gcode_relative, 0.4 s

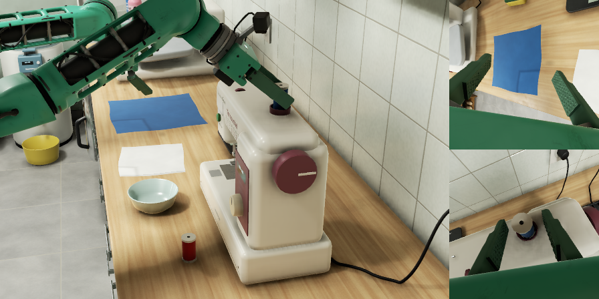R 494 -152 309, 75 -11 -65, -14 -99 1, 56. L 313 410 191, 49 51 -71, -15 -76 -64, 104. Camera 152 -1121 689, 21 88 -43, 97 -23 0

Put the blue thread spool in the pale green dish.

T1 G91 G1 X0.0 Y0.0 Z0.0 A0.3 B0.0 C0.0 S16.8
